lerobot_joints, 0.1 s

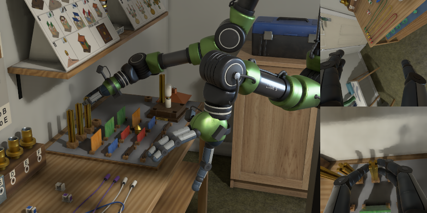R joints 18 15 59 68 -40 31, 710 -360 140, 76 -30 -58, -37 -93 0, 14, tips 0 -16 145, 12 15 146, -12 15 146. L joints 29 -7 121 1 -109 -5, 461 419 272, 64 29 -71, -65 -29 -71, 126, tips 0 75 145, 12 -74 147, -12 -74 147. Torso joints 749. Base. Camera 558 1346 790, -6 -93 -37, -100 7 0
{"right_j1.pos": 17.6, "right_j2.pos": 15.1, "right_j3.pos": 59.1, "right_j4.pos": 68.1, "right_j5.pos": -40.0, "right_j6.pos": 30.8, "right_grip.pos": 11, "right_thumb_x.pos": 0.0, "right_thumb_y.pos": -15.8, "right_thumb_z.pos": 144.9, "right_index_x.pos": 11.5, "right_index_y.pos": 15.1, "right_index_z.pos": 146.4, "right_middle_x.pos": -11.5, "right_middle_y.pos": 15.1, "right_middle_z.pos": 146.3, "left_j1.pos": 28.9, "left_j2.pos": -6.9, "left_j3.pos": 121.2, "left_j4.pos": 0.6, "left_j5.pos": -109.3, "left_j6.pos": -4.7, "left_grip.pos": 100, "left_thumb_x.pos": 0.0, "left_thumb_y.pos": 75.2, "left_thumb_z.pos": 145.4, "left_index_x.pos": 11.5, "left_index_y.pos": -74.1, "left_index_z.pos": 146.5, "left_middle_x.pos": -11.5, "left_middle_y.pos": -74.1, "left_middle_z.pos": 146.5, "t1.pos": 749.2, "forward.pos": 0.0, "left.pos": 0.0, "turn_left.pos": 0.0}

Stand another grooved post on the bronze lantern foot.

{"right_j1.pos": 17.5, "right_j2.pos": 15.0, "right_j3.pos": 59.2, "right_j4.pos": 68.1, "right_j5.pos": -40.0, "right_j6.pos": 30.8, "right_grip.pos": 0, "right_thumb_x.pos": 0.0, "right_thumb_y.pos": -7.7, "right_thumb_z.pos": 141.9, "right_index_x.pos": 11.5, "right_index_y.pos": 9.1, "right_index_z.pos": 144.3, "right_middle_x.pos": -11.5, "right_middle_y.pos": 9.1, "right_middle_z.pos": 144.2, "left_j1.pos": 28.9, "left_j2.pos": -6.9, "left_j3.pos": 121.2, "left_j4.pos": 0.6, "left_j5.pos": -109.3, "left_j6.pos": -4.7, "left_grip.pos": 100, "left_thumb_x.pos": 0.0, "left_thumb_y.pos": 75.2, "left_thumb_z.pos": 145.4, "left_index_x.pos": 11.5, "left_index_y.pos": -74.1, "left_index_z.pos": 146.5, "left_middle_x.pos": -11.5, "left_middle_y.pos": -74.1, "left_middle_z.pos": 146.5, "t1.pos": 749.3, "forward.pos": 0.1, "left.pos": 0.1, "turn_left.pos": 0.0}
